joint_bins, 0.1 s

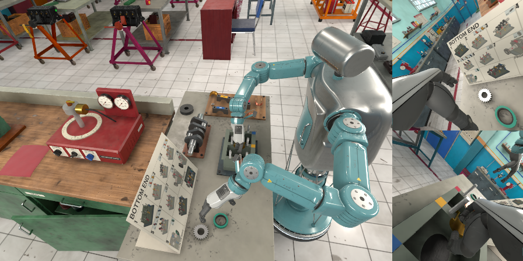R joints 91 2 -94 77 98 -51 -25, 445 140 60, 1 -1 -100, -8 100 -1, 11, tips 17 28 106, 18 64 107, 6 44 63. L joints 100 85 -79 99 64 -78 50, 491 547 199, 0 0 -100, -81 -58 0, 96, tips 15 12 123, 21 -106 124, 4 -106 125. Torso joints 287. Base. Camera 434 907 938, 20 -69 -70, -98 -21 -7

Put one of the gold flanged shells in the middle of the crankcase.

126 127 128 126 127 129 126 0 128 128 128 128 128 128 128 128 128 128 128 128 127 128 128 128 255 128 128 128 128 128 128 128 128 128 128 128 128 128
